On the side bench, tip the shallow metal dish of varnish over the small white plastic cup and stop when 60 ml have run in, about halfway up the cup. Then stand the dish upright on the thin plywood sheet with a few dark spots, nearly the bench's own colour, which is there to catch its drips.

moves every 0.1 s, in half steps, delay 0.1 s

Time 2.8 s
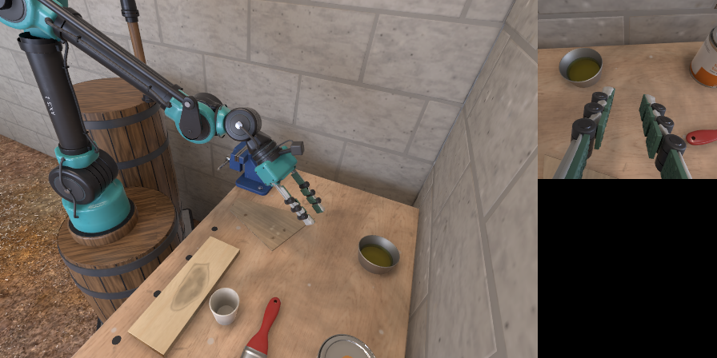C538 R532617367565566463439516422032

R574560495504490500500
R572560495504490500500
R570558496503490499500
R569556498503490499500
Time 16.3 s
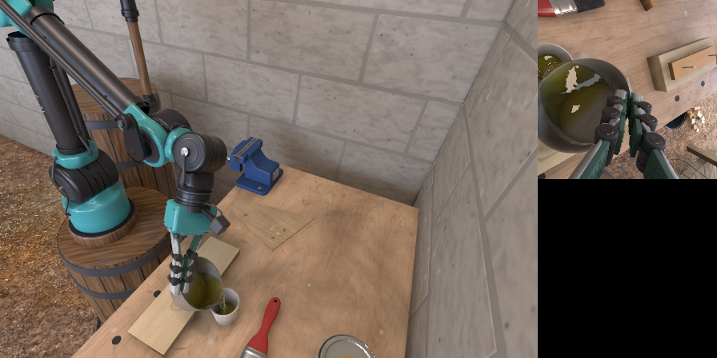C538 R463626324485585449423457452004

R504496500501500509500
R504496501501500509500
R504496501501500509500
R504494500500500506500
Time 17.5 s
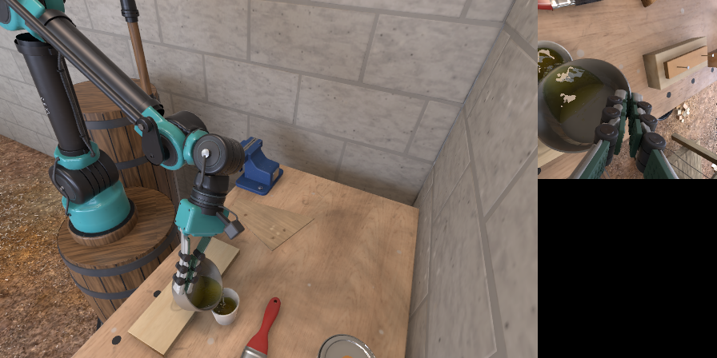C538 R465625324476583450428450452004

hold
hold
hold
hold
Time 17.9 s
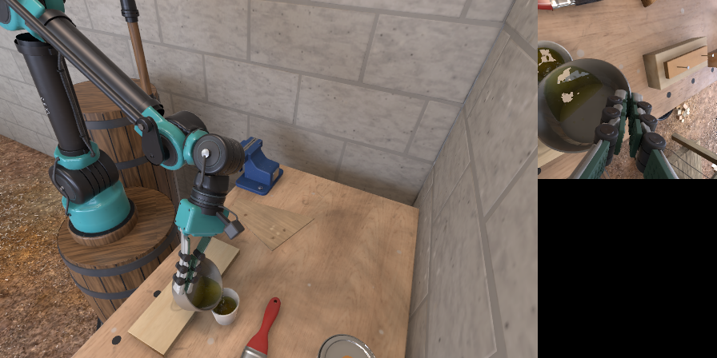C538 R465625324476583450428450452004

hold
hold
hold
hold
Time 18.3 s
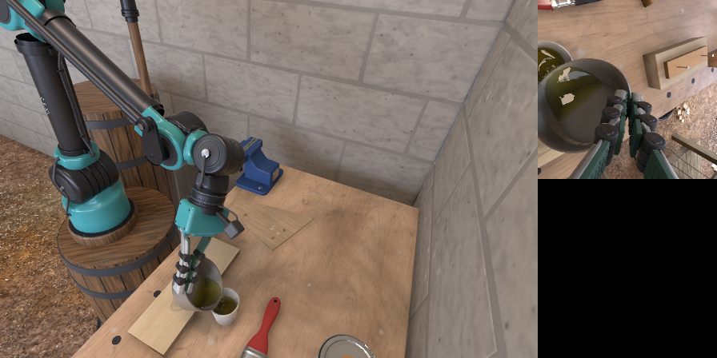C538 R465625324476583450428450452004

hold
hold
hold
hold
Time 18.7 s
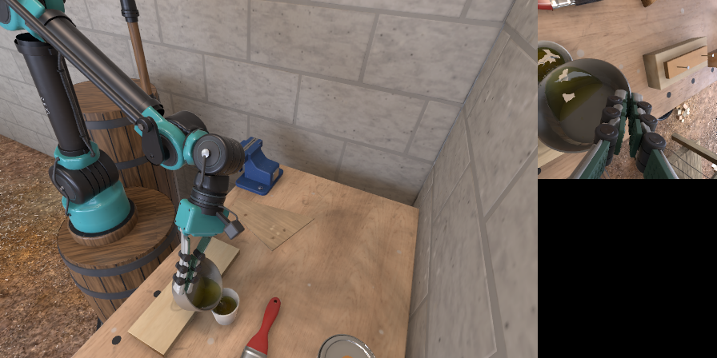C538 R465625324476583450428450452004

hold
hold
hold
hold
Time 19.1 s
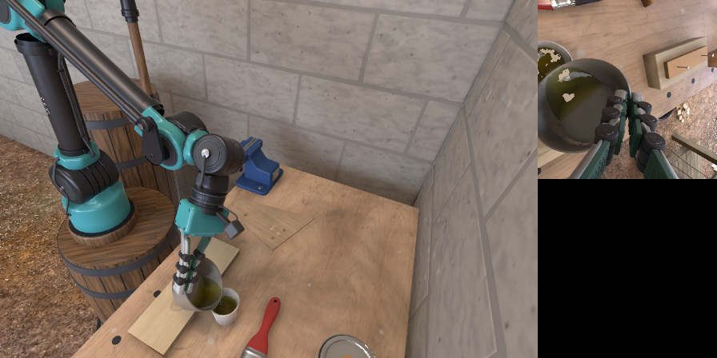C538 R465625324476583450428450452004

hold
hold
hold
hold
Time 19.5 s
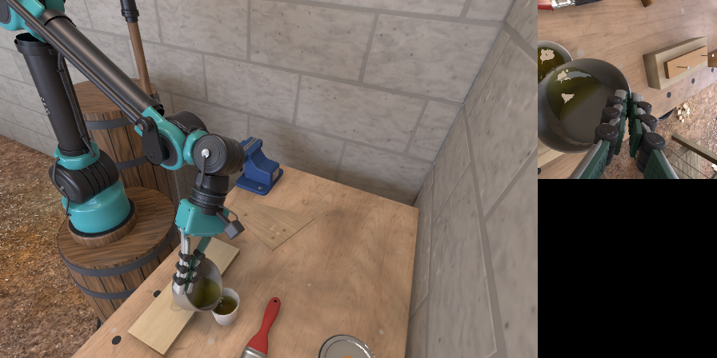C538 R465625324476583450428450452004

hold
hold
hold
hold
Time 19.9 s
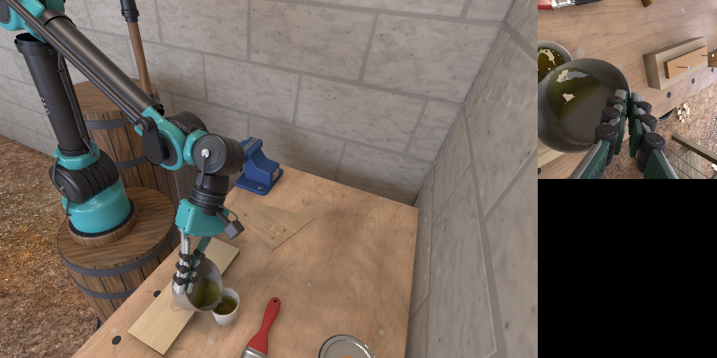C538 R465625324476583450428450452004

hold
hold
hold
hold
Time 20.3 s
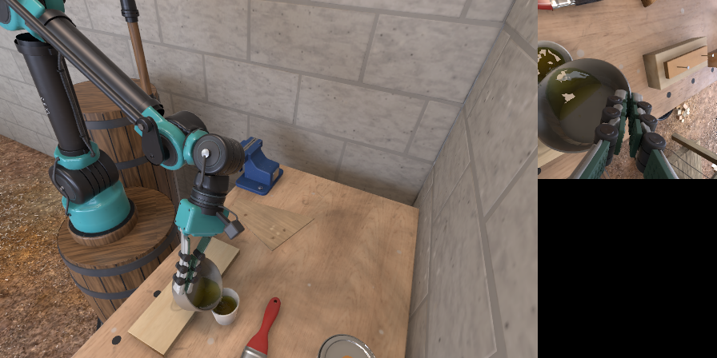C538 R465625324476583450428450452004

hold
hold
hold
hold
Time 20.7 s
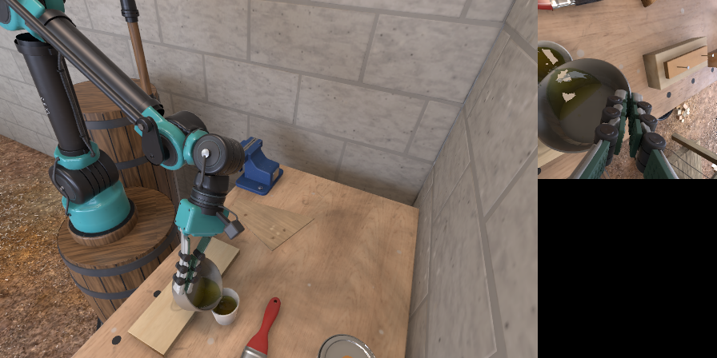C538 R465625324476583450428450452004

hold
hold
hold
hold
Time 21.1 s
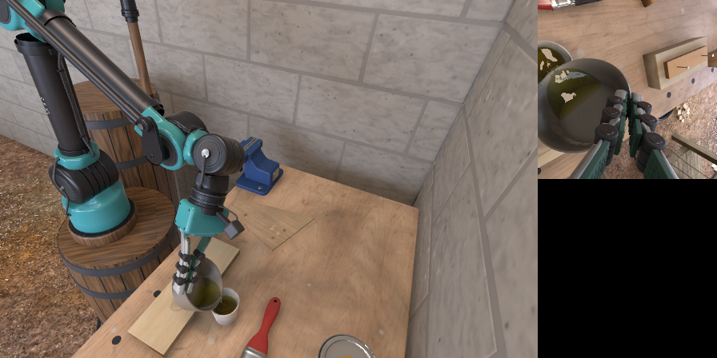C538 R465625324476583450428450452004

hold
hold
hold
hold
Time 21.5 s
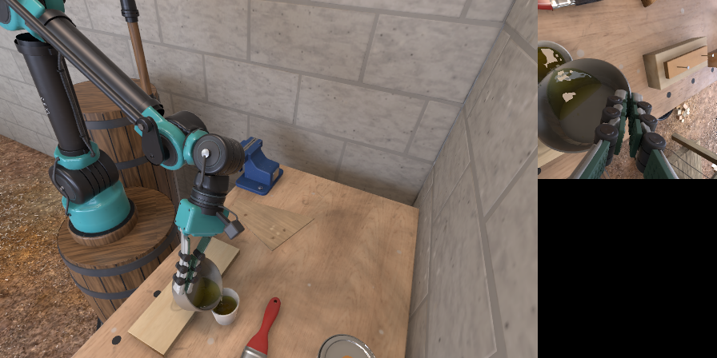C538 R465625324476583450428450452004

hold
hold
hold
hold
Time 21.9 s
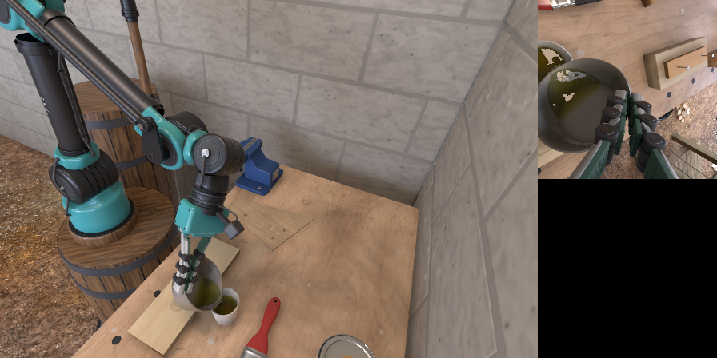C538 R465625324476583450428450452004

hold
hold
hold
hold
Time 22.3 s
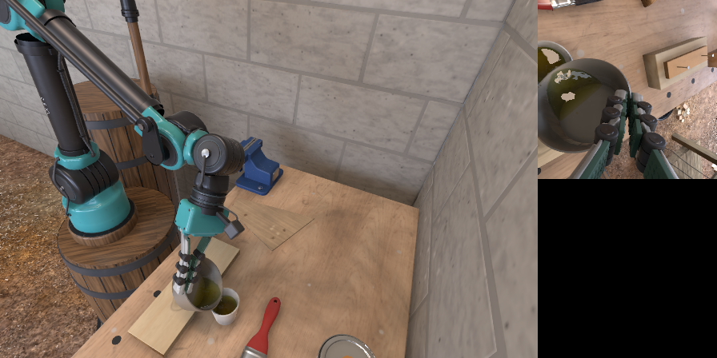C538 R465625324476583450428450452004

R497496501501500498500
R493498502500500494500
R489500502499500487500
R486500503497500480500
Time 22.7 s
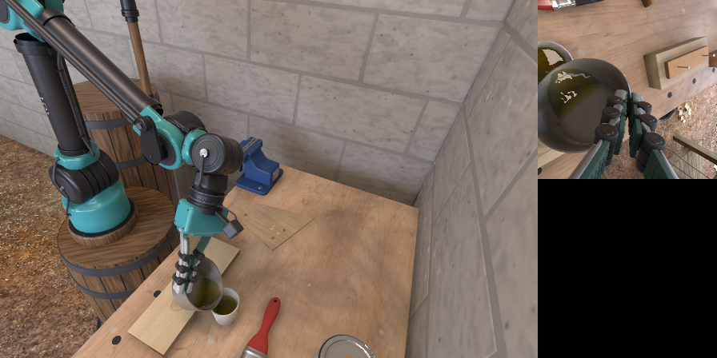C538 R465625324477584450427451452004

R484500503496500475500
R482502502498500471500
R482502504496500471500
R482500504495500468500
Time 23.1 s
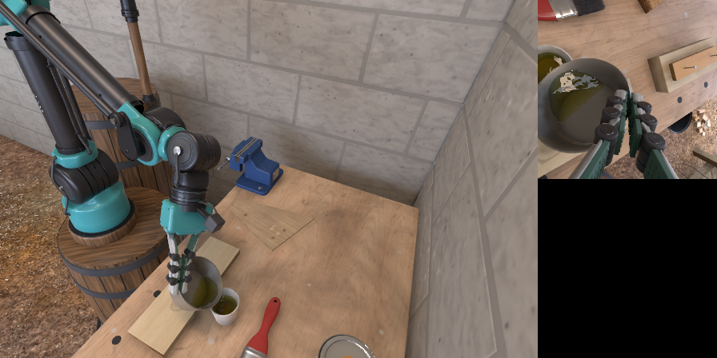C538 R462626324492585448420463453004

R483498505495500466500
R483498505496500464500
R487500506497500463500
R491506512495500462500
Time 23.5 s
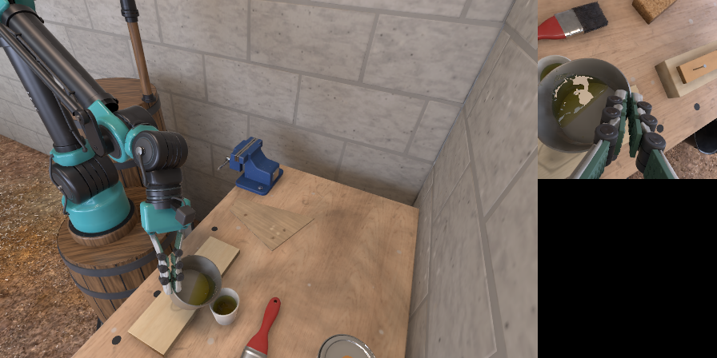C538 R458626325512583446413482454004

R498514518495498462500
R504522525494498464500
R510526531495498466500
R519526541498494471500
